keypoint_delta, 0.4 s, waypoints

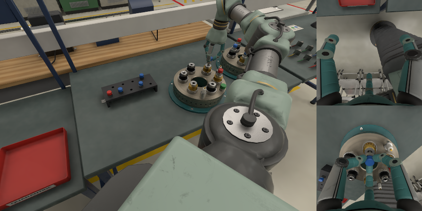R 266 420 694, -1 100 1, 46 1 -89, 15, tips 0 -15 145, 14 9 145, -13 8 146. L -342 219 18, 0 100 0, 60 0 80, 142, tips 0 82 147, 71 -41 147, -71 -41 147. Base. Head -53 49. Camera 584, 0 75 66, 100 0 0

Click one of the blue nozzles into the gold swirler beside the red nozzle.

R501529503495499511507499488t500529481i464478468m537479467 L500500503501501499501500499 B500500500
